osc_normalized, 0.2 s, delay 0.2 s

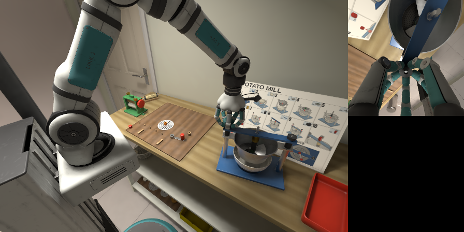R 569 -132 1223, 0 1 -100, -100 4 0, 23, tips 0 -20 145, 19 -7 146, 12 16 145, -12 16 146, -19 -6 146. Base. Camera 96 -456 1650, 44 70 -56, 81 -58 -10

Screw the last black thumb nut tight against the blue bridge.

[-0.003, 0.001, 0.005, 0.002, 0.008, 0.623, 0.68, 0.000, 0.000, 0.000, 0.010, 0.002, 0.003, 0.006, 0.003, 0.008, 0.000, 0.000, 0.000, 0.000, 0.000, 0.000, 0.000, 0.000, 0.000]
